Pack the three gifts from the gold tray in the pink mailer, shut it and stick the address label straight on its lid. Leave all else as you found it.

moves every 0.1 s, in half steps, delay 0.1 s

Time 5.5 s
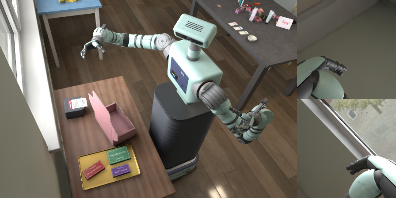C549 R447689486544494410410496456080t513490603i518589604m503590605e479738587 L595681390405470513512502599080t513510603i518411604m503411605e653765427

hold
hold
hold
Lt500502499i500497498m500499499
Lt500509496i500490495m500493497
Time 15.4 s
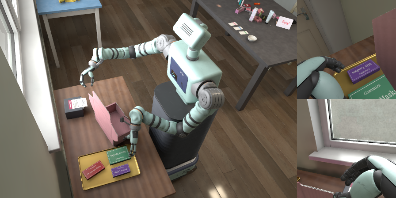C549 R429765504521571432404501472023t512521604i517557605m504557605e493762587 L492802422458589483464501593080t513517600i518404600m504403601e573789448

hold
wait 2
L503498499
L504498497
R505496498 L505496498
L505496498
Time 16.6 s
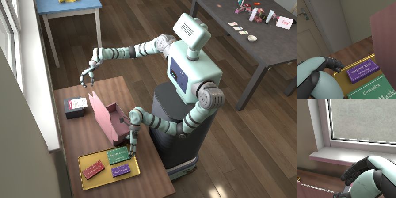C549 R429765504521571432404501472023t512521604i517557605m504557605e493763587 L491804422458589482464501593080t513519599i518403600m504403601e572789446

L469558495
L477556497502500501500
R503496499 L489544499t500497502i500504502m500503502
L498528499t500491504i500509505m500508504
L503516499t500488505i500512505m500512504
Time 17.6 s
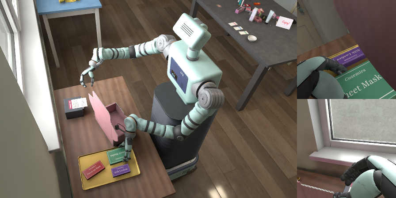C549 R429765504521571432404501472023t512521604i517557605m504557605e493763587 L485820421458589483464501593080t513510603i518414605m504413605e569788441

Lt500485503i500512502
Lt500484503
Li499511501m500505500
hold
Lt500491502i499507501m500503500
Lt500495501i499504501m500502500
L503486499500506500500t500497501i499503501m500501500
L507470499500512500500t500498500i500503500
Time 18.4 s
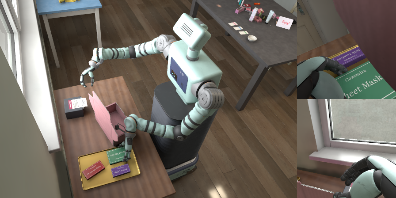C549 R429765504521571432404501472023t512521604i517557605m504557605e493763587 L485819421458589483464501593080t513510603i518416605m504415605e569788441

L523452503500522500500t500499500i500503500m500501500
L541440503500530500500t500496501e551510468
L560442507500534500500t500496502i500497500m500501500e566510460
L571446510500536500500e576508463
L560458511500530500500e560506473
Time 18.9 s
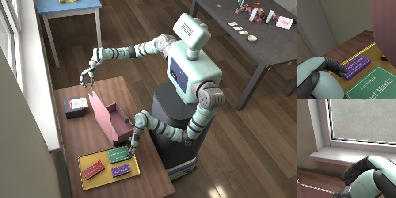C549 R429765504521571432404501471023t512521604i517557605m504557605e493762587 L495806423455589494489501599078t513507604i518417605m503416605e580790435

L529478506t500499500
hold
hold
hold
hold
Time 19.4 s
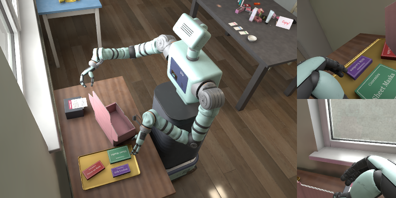C549 R429765504521571432404501472023t512521604i517557605m504557605e493763587 L501802425455589499499501600077t513505605i518416605m503416605e588791432

L498502499500498500500t500504499i500497499m500496500
L490506497499494497500t500503500i500498500m500497500
L478514495498490495500t500507498i500494498m500493499
L470520493499488493500t500501500i500499500m500499500
L467522494500486491500t500505497i500495497m500495498
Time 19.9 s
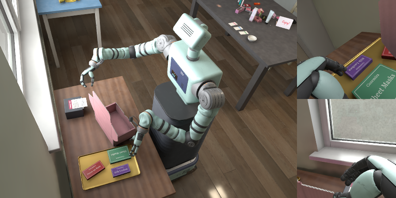C549 R429765504520571432404500472023t512521604i517557605m504557605e493763587 L497805424458590496493502600080t513510603i518412605m503411605e584791434

L465524493499484493500t500502499i500496498m500498499
L465524493499484493500t500508496i500491495m500492496
L468524492499486493500t500508496i500490494m500493496e451486508
L476528494498488495500m500494497e462488500
L484532496499492497500t500501500i500497498m500499500
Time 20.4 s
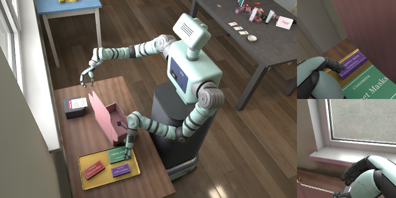C549 R429765504520571432404500472023t512521604i517557605m504557605e493763587 L487813422466593489479503598080t513518599i517406602m503403601e571788439

L493530496501496498500t500500499i500496497m500499500
L499524497t500497501i500502500m500503501
L503516499i500502500m500501500
L503506499t500493503i500507503m500503501
L503502499t500498502i501500500m500504503
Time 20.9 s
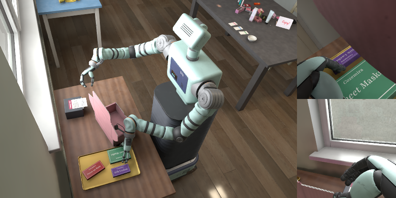C549 R429765504521571432404500472023t512521604i517557605m504557605e493763587 L486820421468594488476504597080t513516600i517410604m503404601e568787438

Lt500499501
L503500499t500498500i500503501m500500499
Lt500497501i500497499m500502501
Lt499499500i500505501m500506502
Lt499500500m500511502
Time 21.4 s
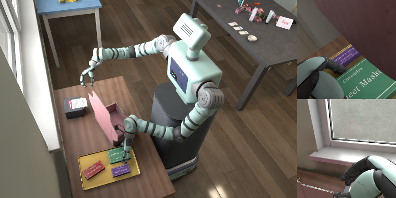C549 R429765504521571432404501472023t512521604i517557605m504557605e493763587 L486820421467594489477503597080t513515601i518412605m503407603e568787438

Lm500510501
Lt500495501m500498500
Lt500488503i500506501m500497500
Lt500482505i500511502m500500501
Lt499482504i500513502m500504501
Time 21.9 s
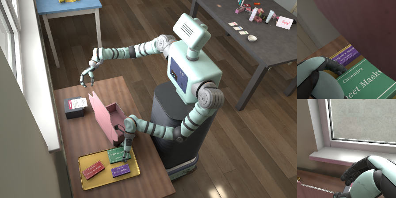C549 R429765504521571432404500472023t512521604i517557605m504557605e493763587 L486820421467594489477503597080t514513601i518417605m503413605e568787438

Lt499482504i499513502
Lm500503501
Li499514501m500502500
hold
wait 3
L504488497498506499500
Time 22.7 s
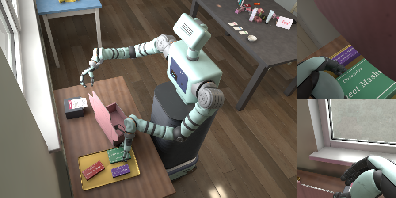C549 R429765504521571432404500472023t512521604i517557605m504557605e493763587 L486820421467594489477503597080t514512603i518417605m503417606e568787438

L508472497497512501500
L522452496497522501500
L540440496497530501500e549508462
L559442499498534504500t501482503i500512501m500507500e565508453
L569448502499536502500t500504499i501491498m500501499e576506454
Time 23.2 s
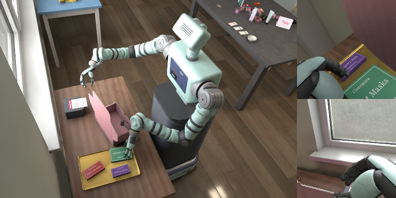C549 R429765504521571432404501471023t512521604i517557605m504557605e493763587 L492810421465593494496504600061t513497605i517429607m503418606e575789433

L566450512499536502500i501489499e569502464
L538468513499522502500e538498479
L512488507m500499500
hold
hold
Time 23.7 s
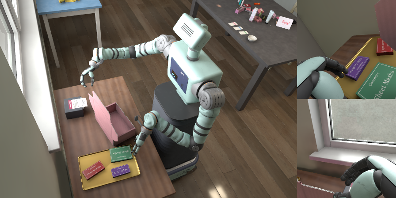C549 R429765504521571432404501472023t512521604i517557605m504557605e493763587 L502802423463593501516505599071t513502604i518419606m503419605e589789426

hold
L498500499500496500500t500501500i500499500m500499500
L489506499500492500500t500503500i500497500m500498500
L479512498500488500500t500507499i500493499m500493500
L471518496498482499500t500502500i500498500m500498500
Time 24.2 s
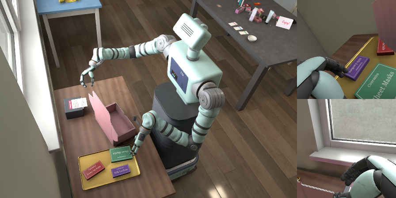C549 R429765504520571432404500472023t512521604i517557605m504557605e493763587 L500803423463593499512505599075t513505604i518416606m503417605e587790427

L466522496498480499500t500505499i500496499m500494500
L465522498498478499500t500501500i500499500m500498500
L466520496498478499500t500506497i500494497m500493498
L466522496498480499500t500503499i500499500m500499500e452490518
L470524498500482500500t500505497i500495497m500495498e455488513
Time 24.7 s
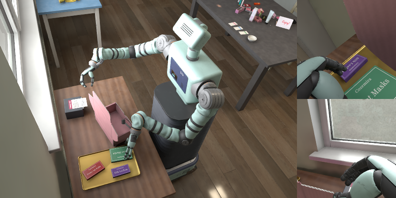C549 R429765504521571432404501472023t512521604i517557605m504557605e493763587 L490810422466594491492507599080t513511603i518411604m503409604e576789435

L475526496500484500500t500505497i500495497m500495497e462490512
L486530497500490500500e477492506
L494530499500496500500t500501500i500499500m500499500e490496497
L501522498m500501501e497498494
L505514496t500498501m500502501
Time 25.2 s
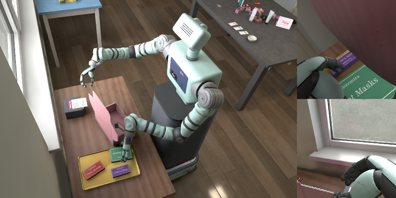C549 R429765504521571432404501472023t512521604i517557605m504557605e493763587 L485818421468594487482507598080t512516600i518406601m503405602e568787437

L504508493t500497501i499503501
L504506493t500492502i499506502m500503501
L503504495t500487504i499509503m500505501
L503506495i500506502m500504501
L503508495t499487503i500505501
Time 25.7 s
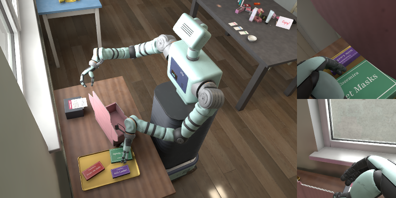C549 R429765505520571432404500472023t512521604i517557605m504557605e493763587 L485820420467594488482506598080t514513602i517414604m503410604e569787436

L503508495t499486503i500504501m500502500
hold
hold
Lt497485504i500509503m500506502
Lt498482504
L502508496496498498500
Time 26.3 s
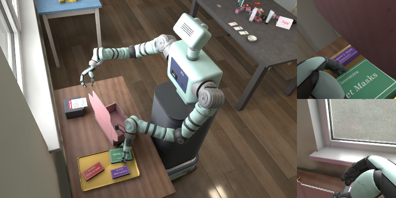C549 R429765504521571432404500472023t512521604i517557605m504557605e493763587 L485820420467594489482505598080t516511603i518414605m503413604e569787435

Lm500502501
hold
hold
L502506496
L502502496
L502500496
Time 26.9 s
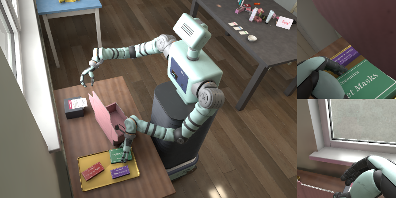C549 R429765504521571432404500472023t512521604i517557605m504557605e493763587 L485820420467594488482506598080t516510603i518415606m503415606e569787436

L502496496
L504496493
L506496489t499488503i499506502
L506498489t500497501i500502501m500501500
L505498491t501502500i500499500m500501500
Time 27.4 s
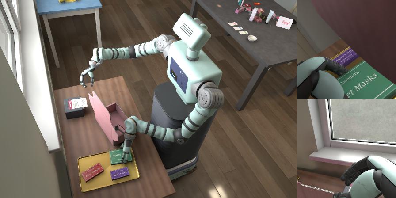C549 R429765504521571432404500472023t512521604i517557605m504557605e493763587 L485819418467594487481507598080t514509604i518416606m503413606e569787435

Lt501502499i500498499m500499500
Li500498499m500498500
Lt500502499i500497498m500497499
L503500499t500503499i500494497m500496498
L503504499i500493496m500498499
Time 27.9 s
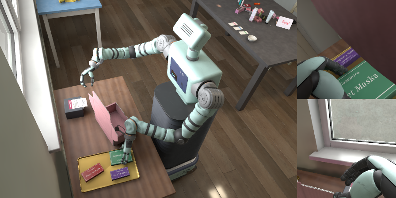C549 R429765504521571432404501472023t512521604i517557605m504557605e493763587 L486820418468594487481507598080t516513602i518415606m503411605e569787435

L503506499t497493502i500497499m500503500
L501506498i500499500m500509501
Lt496491502m500506500
Lt497497501m500501500
Lt497491503i500504501m500502500
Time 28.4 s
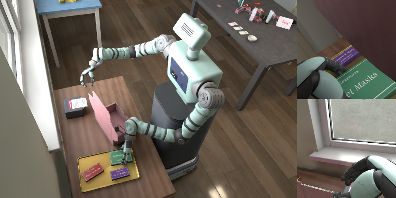C549 R429765504520571432404500472023t512521604i517557605m504557605e493763587 L486820418467594488481506598080t516512602i518412605m503414605e569787435

L503504499t498486504i500508502m500504501
Lt498481505i499510503m500506501
hold
L501506498t497481504i499509502m500506500
hold
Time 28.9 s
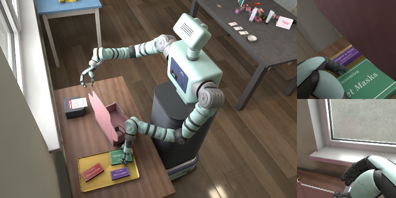C549 R429765504520571432404500472023t512521604i517557605m504557605e493763587 L486820418467594488481506598080t516511603i518414605m503415605e569787435

hold
L501502498
L501500498
L504494497
L505488496
L505486491
L506486489e500496487
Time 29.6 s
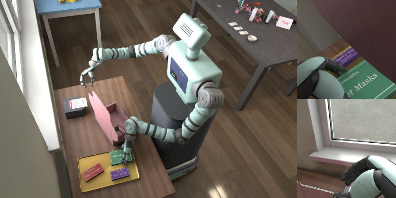C549 R429765504521571432404501472023t512521604i517557605m504557605e493763587 L486819418468594488481506598080t514509604i517414605m503415605e570787435

L506490489e500496487
L505492491t501484503m501508501
hold
hold
Lt501486503m501511501
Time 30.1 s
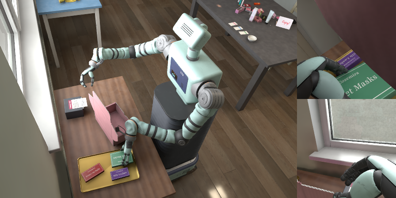C549 R429765504521571432404500472023t512521604i517557605m504557605e493763587 L486817415468594487481507598079t514507605i518417606m502412605e570787433

hold
L503498499
L503500499500502500500
L504504500500504500500t500487502i499505501
L508506502502506501500
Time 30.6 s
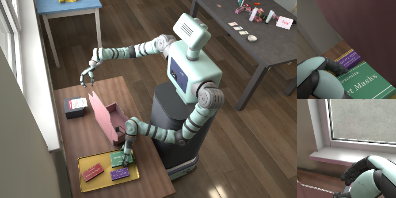C549 R429765504521571432404501472023t512521604i517557605m504557605e493763587 L487818415468594487482507598079t515507604i518417606m502413606e570787433

L510508503502506501500t500491502i499504501m501508500
L508508502501504498500t499497501i500501500m500503500
L506504501502502496500t499501500i500499500m500499500
L504502500505502494500t499501500m500499500
L503502499507500490500t499502500i499499500m500498500
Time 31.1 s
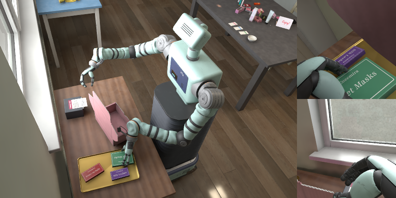C549 R429765504521571432404500472023t512521604i517557605m504557605e493762587 L488820416468594489486507599080t516508604i519415606m502411605e572787432

L501502498507500490500t500502499i499499500m500498499
L501504498507500490500t500505498i499495498m500496498
L502508496t499505498i499494497m501496497
L502510496t497493501i499501500m501504501
L502510496i499505501m501512502
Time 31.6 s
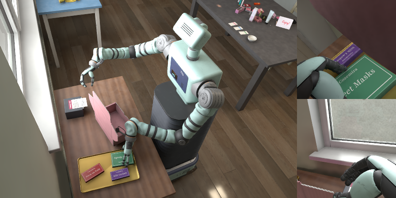C549 R429765505521570432404500472023t512521604i517557605m504557605e493763587 L488820416474596492487504599080t515512602i519411604m502406603e570787433

L502510496504500497500i499506501m501500500
Lt500496501i498504500
Lt500498501i498503500
Li498503500
Lt500496501i499500500m500501500
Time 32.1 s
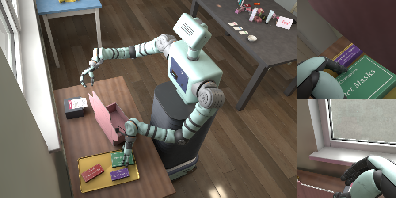C549 R429765505521570432404500472023t512521604i517557605m504557605e493763587 L488820416475596491487506599080t513505604i519414605m504407603e570787433

Lt500490501i499504501m500503501
Lt500485501i498507502m500505501
L503510499t500484501i498509502m500505501
hold
Lt500486501
Lt500487501m500506501
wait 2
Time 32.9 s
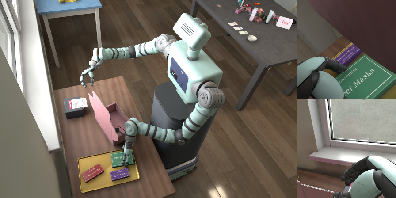C549 R429765505520571432404500472023t512521604i517557605m504557605e493763587 L488820416475596492487505599079t513502605i519412605m504407604e570787433

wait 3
L502506496t500493501i499505502m500503501
L502504496t500499500i500500501m500500501
L504500497t500501500i500499500m500499499
L503496499t500502500i500499499m500499498
L501496498t500502500i500498499m500498498
L502496496t500502500i500497499m500497498
L502496496501500503500t500509497i499494497m500495497
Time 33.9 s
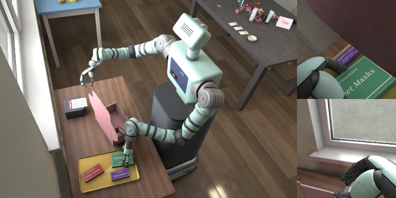C549 R429765504521571432404501472023t512521604i517557605m504557605e493763587 L488819416476597493487504599080t513505605i519411604m504405602e570787434

L501498494t500509497m500497498
L501498494i499499499m500500501
Li499499499m500503502
L501500498t500502499m500504503
L501502498
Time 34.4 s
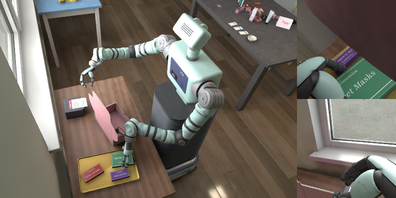C549 R429765504521571432404500472023t512521604i517557605m504557605e493763587 L488819415475596493487503599080t513514602i518409603m503403601e570787433

L503506499m500502501
L503508499
Li500496498
Li500496497
L502498501502500501500t500497502i500502501m500503502
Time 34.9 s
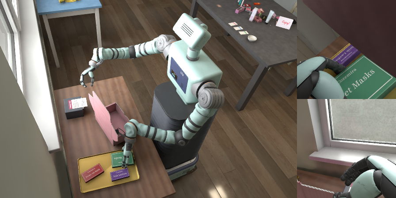C549 R429765504521571432404500472023t512521604i517557605m504557605e493763587 L487821415475596493487504599080t513515601i518408603m504406603e570787432

L502500501t500492503m500508502
Lt500493502i500503501m500504501
Lt500497500i500505502m500499499
Lt500495501i500509503m500499500
Lt500490502i500511503m500502500
hold
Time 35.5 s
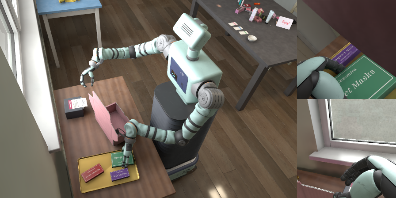C549 R429765504521571432404501472023t512521604i517557605m504557605e493763587 L487821415474596493487503599080t513509603i518410604m504409604e570787432

Lt500489502
Lt500489503i499511503m500502501
Lt501484504i499514503m500507502
Li499516502
hold
hold
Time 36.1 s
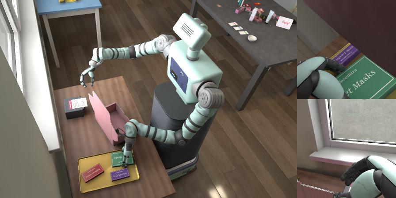C549 R429765504521571432404500472023t512521604i517557605m504557605e493763587 L487821415474596494487503599080t513509604i518413604m504413605e570787432

hold
L503496499i500512502m500504500e497498492
L503488499
L510472503497506501500
L519454510499514502500
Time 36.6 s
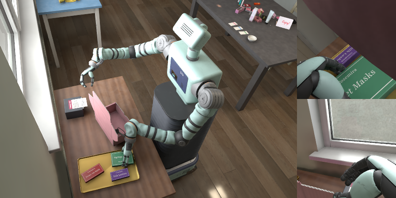C549 R429765504521571432404501472023t512521604i517557605m504557605e493763587 L488819415474596494487503599080t513509604i518413604m504413605e570787432

L534442518499522502500
L548436525500528500500e546512490
L555436533500532500500e549510489
L555440542500534500500
L544446555498536499500
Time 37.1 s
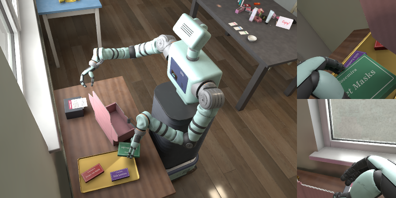C549 R429765504521571432404500471023t512521604i517557605m504557605e493763587 L499804422472596500512503599080t513509604i518413604m504413605e581790430

L529452565498536499500
L508462574500534500500e497502510
L489474580500534500500e479498505
L470486579501536498500e463494501
L456496576501536498500e453490496
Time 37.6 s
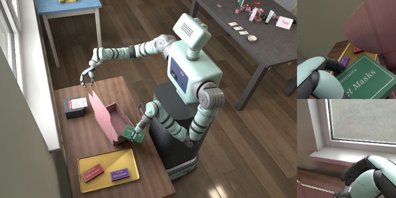C549 R429765504521571432404501472023t512521604i517557605m504557605e493763587 L501794442474596508544505590080t513509604i518413604m504413605e584790433

L447502571502536501500e446484487
L441506566502536501500e439478479
L434508560502534501500e432472475
L430508556502534501500e429466476
L430504551503534499500e430462479
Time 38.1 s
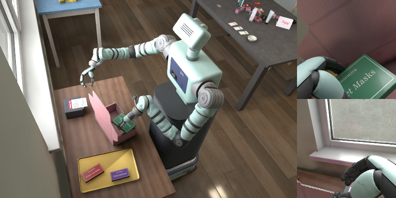C549 R429765504521571432404501472023t512521604i517557605m504557605e493763587 L485796461479596516571504570080t513509604i518413604m504413605e568786429

L433502542502530501500
L450500530502522501500
L470496518502514501500
L487494507
L497496501
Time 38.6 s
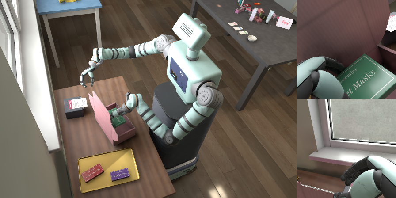C549 R429765504521571432404501472023t512521604i517557605m504557605e493763587 L472797470483596520584503554080t513509604i518413604m504413605e554778427

hold
hold
L501508498
L503524499
L503546499
L503562499e508500489
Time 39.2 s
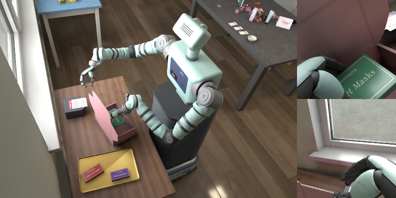C549 R429765504521571432404501472023t512521604i517557605m504557605e493763587 L471800470483596521584503554080t513509604i518413604m504413605e554778426

L504566497i499513503
L504560497
L503548499
L503534499500502500500t500487503i499510502m500503500
L503520499t500496501i500503501m500501500
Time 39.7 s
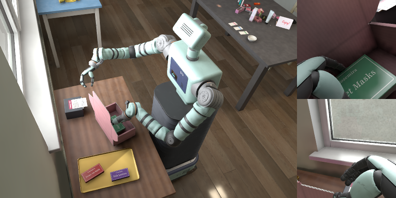C549 R429765504521571432404501472023t512521604i517557605m504557605e493763587 L471817470483596521584503554080t513509604i518413604m504413605e557779426

L503510499t500501500i500499500m500499500
Lt500501500
Lt500501500i500499500m500498500
Lt500502500i500498500m500497500
Lt500506497i500495498m500494498
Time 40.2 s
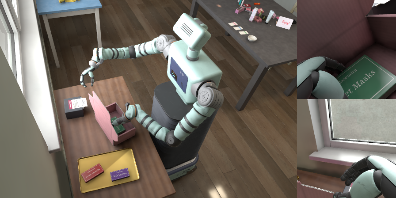C549 R429765504521571432404501472023t512521604i517557605m504557605e493763587 L471821470483596521585503553080t513512603i518410604m503412605e557779426

Li500495497
Lt500502498i500496497
Lt500499500i500498498
hold
hold
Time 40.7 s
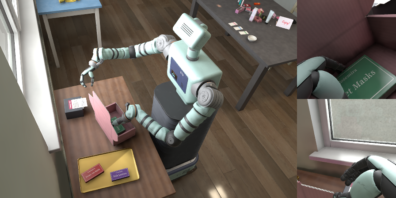C549 R429765504521571432404501472023t512521604i517557605m504557605e493763587 L471821470483596521585503553080t513516601i518408603m503406603e557779426

Li500498498
hold
L502496501i500497498
Li500497498
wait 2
L503480499497504501500
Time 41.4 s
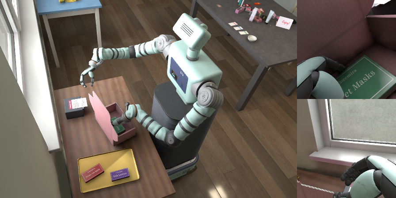C549 R429765504521571432404501472023t512521604i517557605m504557605e493763587 L471821470483596521585503553080t513515601i517409604m503406603e557779426

L503460499495510502500t500499500i500498498e489488483
L504434497493520501500e484480471
L505414494490526502500t500498501i500499499m500503501e483476464
L518416478487530502500i500501500m500501500e495472450
L535430460486532504500t500494502i500505502m500503501e513470432
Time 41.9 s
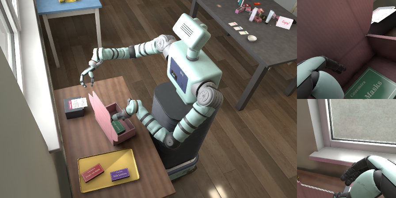C549 R429765504521571432404501471023t512521604i517557605m504557605e493763587 L472805469485597517592508538080t513514601i517411604m503407603e554775420

L549446440486532504500t500497502i501499500m500503502e533468416
L560460425485532503500t500498500i501500500m500501500e549462406
L562468420485532503500t500501500i500497499m500501501e560452403
L562470417487532502500t500499500i500501500
L557472413487532502500t500495502i500504501m500502501
